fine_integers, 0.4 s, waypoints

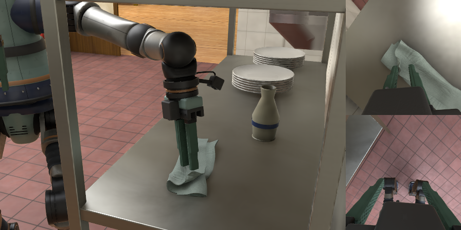R 408 43 173, 0 0 -100, 0 -100 0, 80. L 602 458 44, 18 7 -98, -91 -36 -19, 22. Camera 1262 288 432, -90 19 -38, 20 98 0
40841,4281,17252,-31415,12,-4,8000,60189,45771,4445,-24625,16737,-1711,2190

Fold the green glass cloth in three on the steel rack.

40837,4296,17252,-31417,11,-4,8000,58098,46804,6178,-26580,13817,-1458,3847
